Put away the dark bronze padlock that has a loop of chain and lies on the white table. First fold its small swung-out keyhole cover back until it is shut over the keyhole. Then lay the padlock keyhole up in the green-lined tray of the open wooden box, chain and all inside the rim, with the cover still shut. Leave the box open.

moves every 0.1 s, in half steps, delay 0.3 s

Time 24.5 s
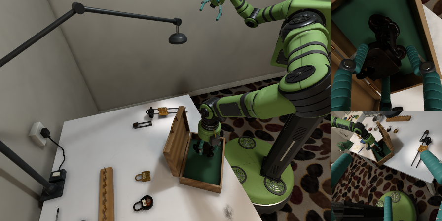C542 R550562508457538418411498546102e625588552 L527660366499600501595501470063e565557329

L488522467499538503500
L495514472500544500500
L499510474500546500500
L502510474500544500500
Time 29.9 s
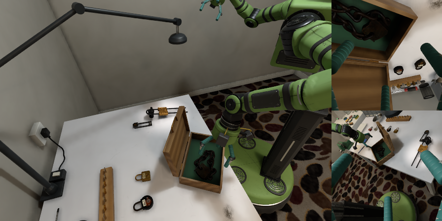C542 R550562508457538418411498546102e625588553 L532645349474595482554499416100e586545323

done
